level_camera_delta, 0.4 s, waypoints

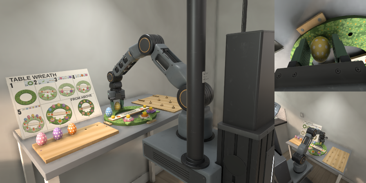R -142 320 1103, 0 100 1, 92 0 40, 48. Base. Camera 347, -1 21 98, 100 6 0

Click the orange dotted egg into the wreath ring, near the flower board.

R499472498
